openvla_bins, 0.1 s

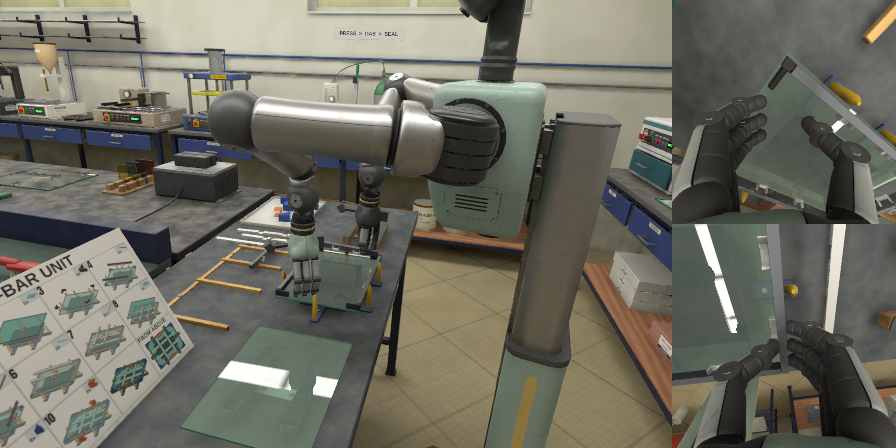R 88 72 1263, -5 90 44, 27 -41 87, 5, tips 0 -13 145, 23 10 147, 0 9 146, -23 9 146. L -86 154 1066, -4 93 36, -30 -35 89, 40, tips 0 30 145, 23 -28 147, 0 -28 146, -23 -28 146. Base. Camera 1456, 3 -93 -36

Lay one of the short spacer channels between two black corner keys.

128 128 128 128 129 126 0 128 128 128 128 128 128 128 128 128 128 128 128 128 128 128 128 128 128 81 128 128 128 128 128 128 128 128 128 128 128 128 128 128 128
